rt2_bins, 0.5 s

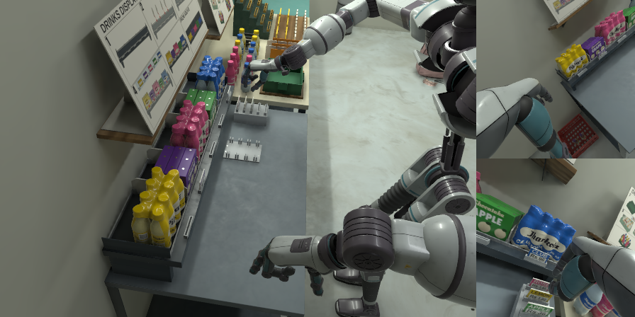R 686 -425 184, 33 -1 -94, 92 -21 32, 5, tips 22 40 153, 24 77 155, 9 54 93. L 487 648 357, 0 1 -100, -99 17 0, 85, tips 21 14 152, 22 -130 152, 9 -54 93. Base. Camera 562 1095 1089, 8 -74 -67, -99 -15 5

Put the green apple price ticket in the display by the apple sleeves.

0 116 122 97 128 127 129 244 128 128 128 128 128 128 128 128 128 128 128 128 128 128 128 72 128 128 128 128 128 128 128 128 128 128 128 128
